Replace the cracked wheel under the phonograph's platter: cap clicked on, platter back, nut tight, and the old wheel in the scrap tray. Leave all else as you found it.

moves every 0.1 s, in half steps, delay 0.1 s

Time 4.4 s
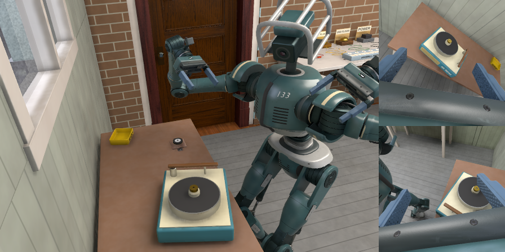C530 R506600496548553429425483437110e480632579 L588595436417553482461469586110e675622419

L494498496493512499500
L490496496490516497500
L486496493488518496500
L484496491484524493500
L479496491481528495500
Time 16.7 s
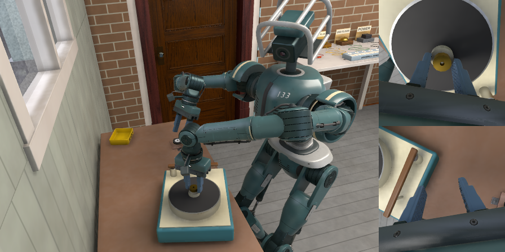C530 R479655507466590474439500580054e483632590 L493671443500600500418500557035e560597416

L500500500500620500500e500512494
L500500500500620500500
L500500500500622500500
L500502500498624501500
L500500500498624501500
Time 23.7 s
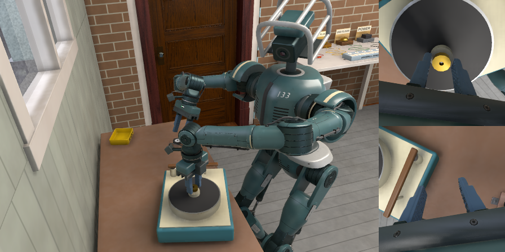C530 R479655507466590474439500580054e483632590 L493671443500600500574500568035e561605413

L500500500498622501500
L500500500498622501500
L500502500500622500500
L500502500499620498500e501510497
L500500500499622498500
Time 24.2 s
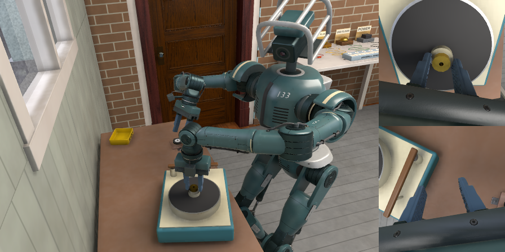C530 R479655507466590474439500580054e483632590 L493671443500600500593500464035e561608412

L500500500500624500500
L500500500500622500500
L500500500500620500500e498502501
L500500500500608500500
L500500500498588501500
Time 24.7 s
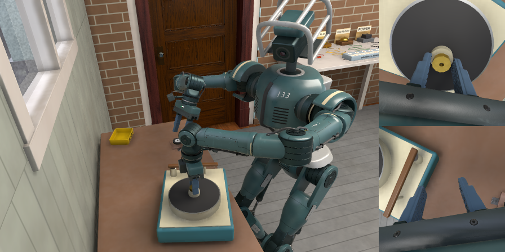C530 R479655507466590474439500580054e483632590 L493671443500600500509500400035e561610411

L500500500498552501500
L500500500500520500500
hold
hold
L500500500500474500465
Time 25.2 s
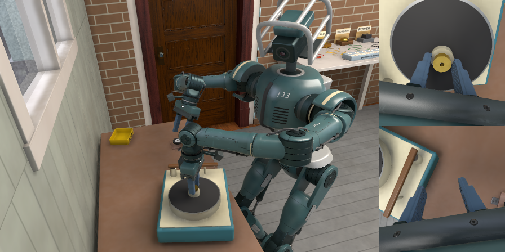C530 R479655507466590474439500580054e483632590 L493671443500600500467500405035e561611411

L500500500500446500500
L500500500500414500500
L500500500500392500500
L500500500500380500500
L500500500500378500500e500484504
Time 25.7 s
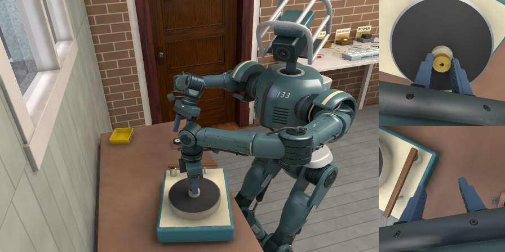C530 R479655507466590474439500580054e483632590 L493671443500600500524500403028e561610411

L500500500500376500500
L500500500500376500500
L500500500501376502500
L501500497501376502500
L501500497501378502500e503486501
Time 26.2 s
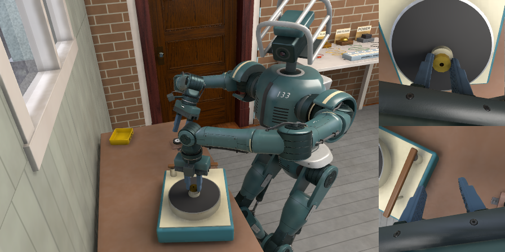C530 R479656507466590474439500580054e483632590 L493671443501600500598499480028e560607412

L502500499501376502500
L502498499501378502500
L502498499501378502500e501482504
L502498499501376502500
L502498499501378502500
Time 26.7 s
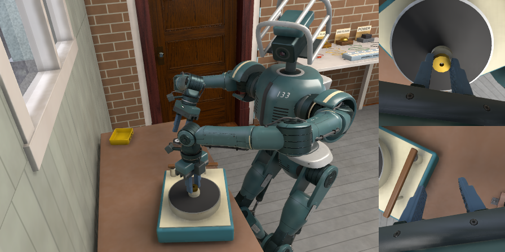C530 R479656507466590474439500580054e483632590 L493671443501600500561500579028e560604413

L504496499500378500500
L504496500500378500500e503476507
L503496501500378500500
L503494501500376500500
L503494501500376500500
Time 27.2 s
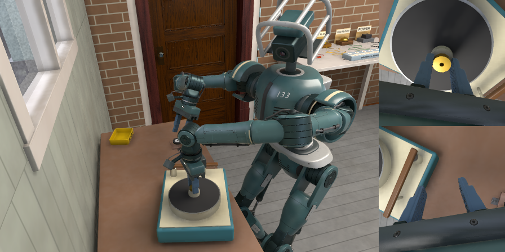C530 R479656507466590474439500580054e483632590 L493671443501600500456500590028e560599415

L503494501501378502500
L503494501501378502500e501470514
L503494501501378502500
L501494502500376500500
L501492502501380502500
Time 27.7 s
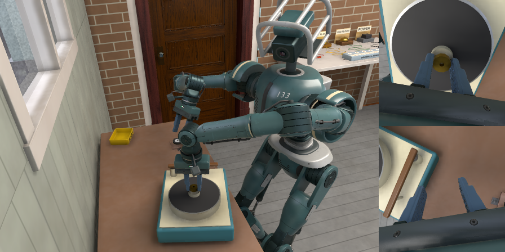C530 R479656507466590474439500580054e483632590 L493671443501600500400501499028e560594418

L501492502501390502500
L501492502500406500500
L501492502500444500500
hold
hold
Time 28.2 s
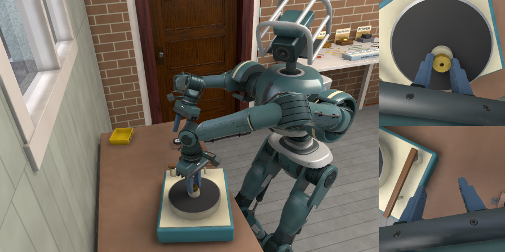C530 R479656507466590474439500580054e483632590 L493671443501600500436501423028e560589422

hold
L500500500
hold
hold
hold
L501496502500528500510
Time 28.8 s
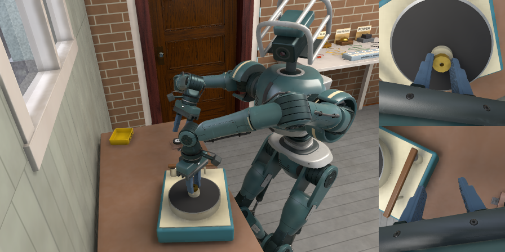C530 R479655507466590474439500579054e483632590 L493671443501600500437501422028e560589422

L501494502500560500507
L501496502498590501500
L500502500500608500500
L500502500500616500500
L502502499500618500500
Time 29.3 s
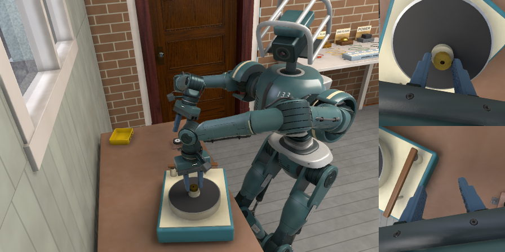C530 R479655507466590474439500580054e483632590 L493670443500600500402500481035e560592419

L500500500498620501500
L500502500498620501500
L500500500500618500500
L502500499499618498500e500514494
L500500500500618500500
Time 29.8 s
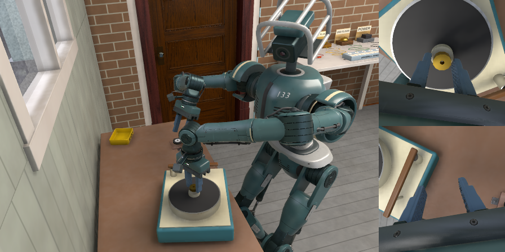C530 R479655507466590474439500580054e483632590 L493670443500600500437500578035e561598415

L500502500500620500500
L500502500500620500500
L500502500498620501500
L500500500498618501500
L500500500500618500500e499512496
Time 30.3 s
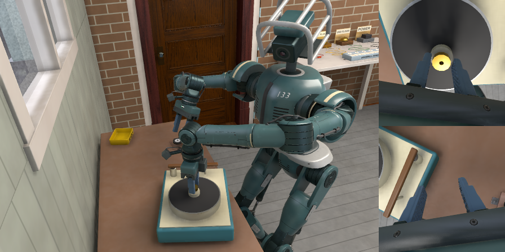C530 R479655507466590474439500580054e483632590 L493671443500600500540500592035e561603413

L500500500500620500500
L500500500500618500500
L500502500499620498500
L500500500499620498500
L501500502500620500500e499508498
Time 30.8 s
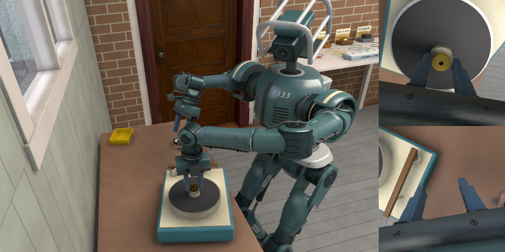C530 R479655507466590474439500580054e483632590 L493671443501600500600499507035e561607412

L500500500500618500500
L499500498500618500500
L500502500500620500500
L500502500500620500500
L500500500500618500500e498502501
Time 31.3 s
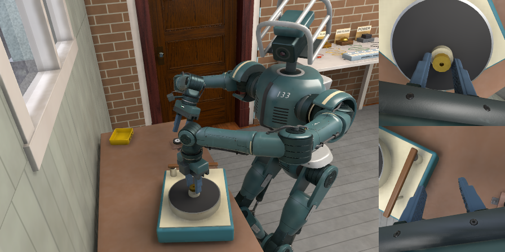C530 R479655507466590474439500580054e483632590 L493671443500600500552500415035e561610411

L500500500500604500500
L500500500498584501500
L500500500500550500500
L500500500500518500500
hold
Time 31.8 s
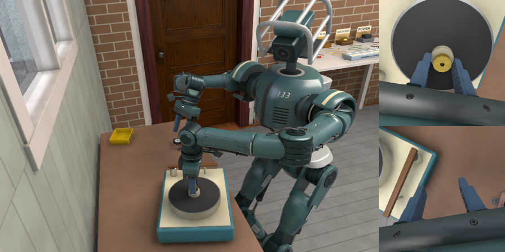C530 R479655507466590474439500580054e483632590 L493671443500600500482500402035e561611411

hold
L500500500500476500465
L500500500500448500500
L500500500500418500500
L501500502500394500500
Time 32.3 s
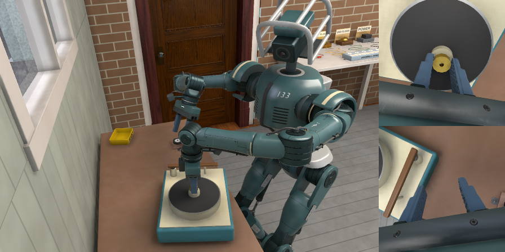C530 R479655507466590474439500580054e483632590 L493671443500600500507500400028e561611411

L500500500500384500500
L500500500501380502500e501486502
L500500500501380502500
L500500500501380502500
L500500500501380502500
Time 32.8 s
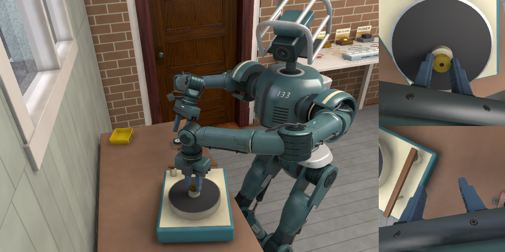C530 R479655507466590474439500580054e483632590 L493671443501600500591499458027e560608412

L502500499501382502500e503486501
L502500499501382502500
L502500499501382502500
L502498499501380502500
L502498499500380500500e502480506
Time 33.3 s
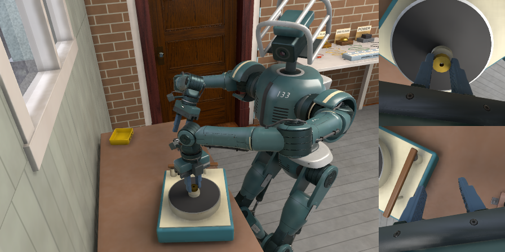C530 R479656507466590474439500580054e483632591 L493671443500600500580500561027e560606413

L504498499500380500500
L504498500500378500500
L504496500500380500500
L504496500500382500500
L504496500500380500500e501478508
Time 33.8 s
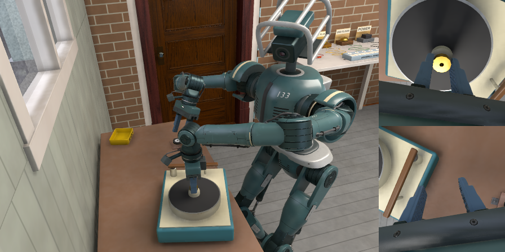C530 R479656507466590474439500580054e483632590 L492671443500600500483500599027e560602414

L503494503500380500500
L503494503500380500500
L503494503500380500500
L503494503501380502500e501474513
L503494503501380502500
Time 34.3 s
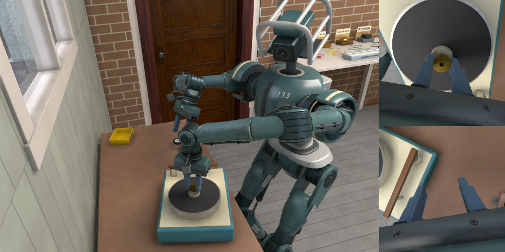C530 R479656507466590474439500580054e483632590 L493671443500600500405501530027e560597416

L501494504501380502500
L501494504501384502500
L501494504501394502500
L500494504501410502500
L499494503501446502500
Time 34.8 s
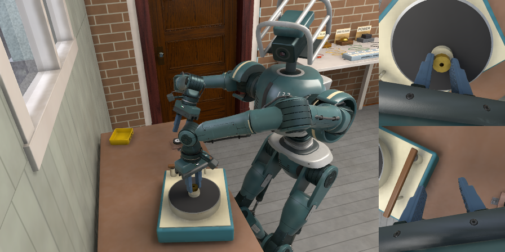C530 R479656507466590474439500580054e483632590 L493670443501600500425500434027e560591420

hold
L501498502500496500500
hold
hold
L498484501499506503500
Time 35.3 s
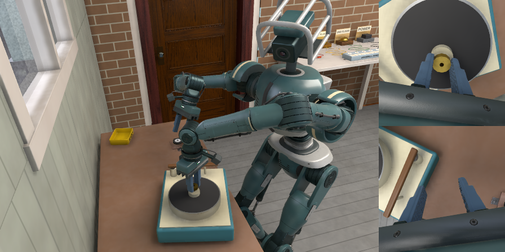C530 R479655507466590474439500580054e483632590 L493670443500600500437500422027e560590421

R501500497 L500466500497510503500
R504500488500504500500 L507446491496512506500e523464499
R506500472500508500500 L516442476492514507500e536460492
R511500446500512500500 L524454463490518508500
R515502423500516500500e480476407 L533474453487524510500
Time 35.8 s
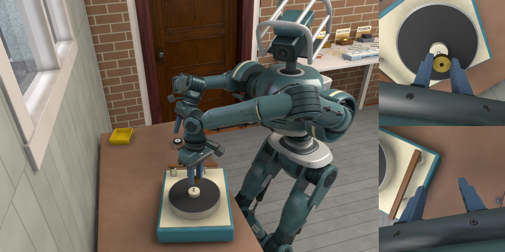C530 R480656503465590475442500582054e482632587 L495659440495600495430493429028e565583420

R519502406501520502500e481452393 L549482433485528512500
R517500403501522502500e489444392 L564482417484528513500
R520500404499522503500e501454390 L570482410482528509500e602508436
R518500405497522503500e510466390 L570482410480528510500e605534428
R517504414498524505500e518468398 L569486408480528508500e610552430
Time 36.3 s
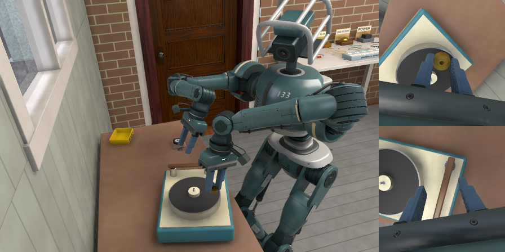C530 R485656478459590483459499591054e478622559 L510654420482597484416476451027e586579408

R514504421498526505500e523470407 L569480408480528508500e612552445
R514508417497524503500e531484406 L570480410478526509500e612558456
R517514407497518503500 L566482416479524506500e604558469
R517520407497514503500 L550488435483518505500e578542484
R516522416497512503500 L531492458488512503500
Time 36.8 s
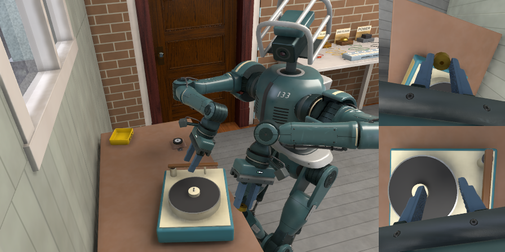C530 R489658455453588490478499598054e486617533 L527650397469591473410463478027e615594394

R512520437499508503500 L513496480
R508514460498506501500 L504498494
R503508480 L500500500500500500500
hold
L500500500
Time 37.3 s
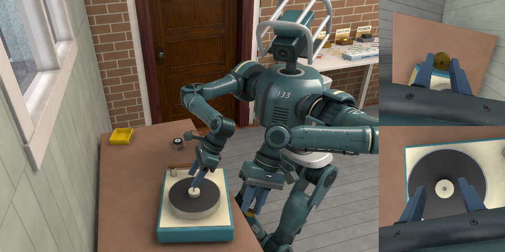C530 R491662443451587493485500599054e494618518 L530649393467590470409461483027e622598393

hold
R499502503
R498514501
R498528501
R497542499
R497548499
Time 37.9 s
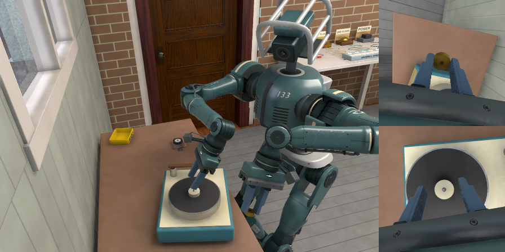C530 R491665443451587492485500599054e494620519 L530649393467590471409461483027e622598393

R498544501
R500534500
R500518500
hold
hold
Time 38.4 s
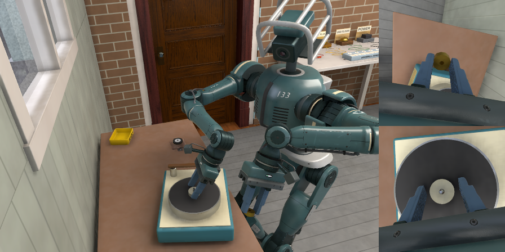C530 R491675443451587492485500599054e494625519 L530649393467590471409461483027e622598393

R500500500500500500460
R500500500500500500460
R500500500500500500460
R500500500500500500460
hold
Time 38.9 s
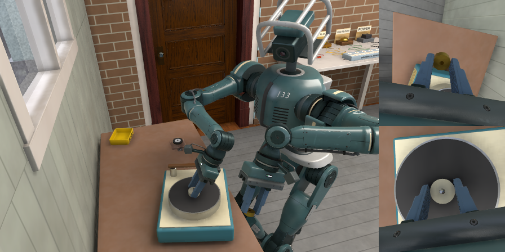C530 R491675442451587492484500599039e494625519 L530649393467590471409461483027e622598393

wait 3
R500486500500498500500
R500472500500496500500
R500452500500494500500
R503440501500494500500
R503434501500494500500
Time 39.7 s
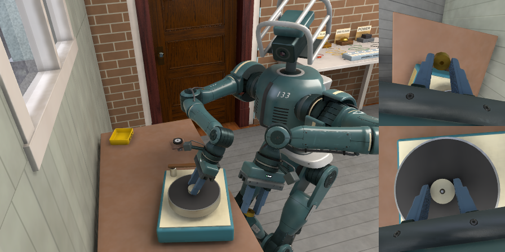C530 R491670442452587491482500598038e493622519 L530649393467590471409461483027e622598393

R501436502500492500500
R487440505500490500500
R468452511500490500500
R439474520500490500500
R416490527500488500500
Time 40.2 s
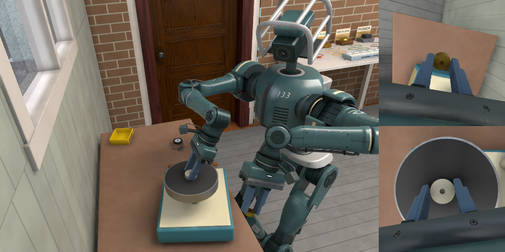C530 R488655444453588488474500597038e491615522 L530649393467590471409461483027e622598393

R405500531500486500500
R401502533500486500500
R401500533498488501500
R401500533498488501500
R401500533499488503500
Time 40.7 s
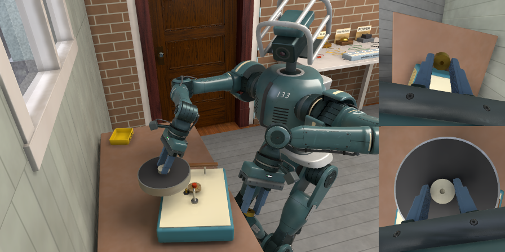C530 R463655451456588482463500593038e484616536 L530649393467590471409461483027e622598393

R401500533501486502500
R403506532501484502500
R409518530498482501500
R424546526499484503500
R444572520499486503500
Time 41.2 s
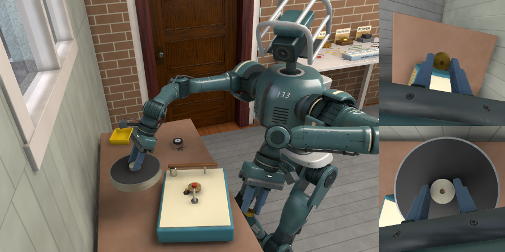C530 R437658460459588476450500587038e481619545 L530649393467590471409461483027e622598393

R471592509499486503500
R490598502499488503500
R502596499501488502500
R503584497500490500500
R503560497498492501500
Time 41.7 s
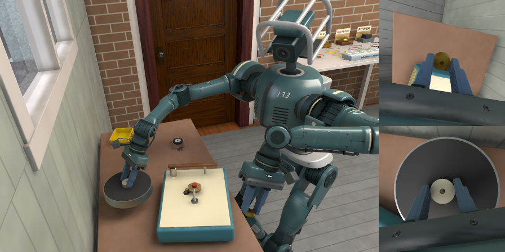C530 R429682463461587471440500580038e480631548 L530649393467590471409461483027e622598393

R504542499
R503526501
R503520501
R500510500
hold
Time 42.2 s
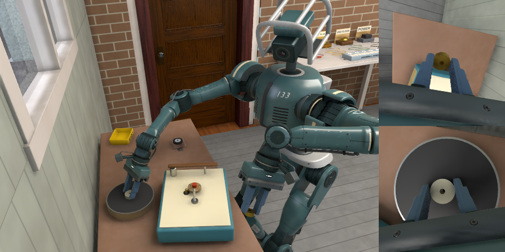C530 R429694462462587469437500577038e481637548 L530649393467590471409461483027e622598393

hold
hold
R501498502500500500510
R501498502500500500507
hold
hold
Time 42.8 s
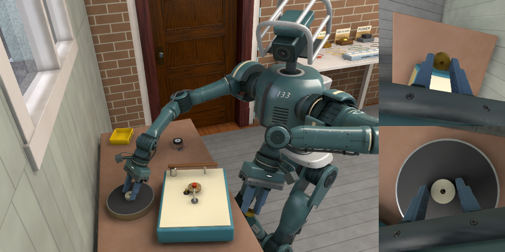C530 R429695462462587469437500577047e482637548 L530649393467590471409461483027e622598393

R502496499
R506482500500504500500
R511456500502508499500
R515430500502512499500
R523412499501516497500
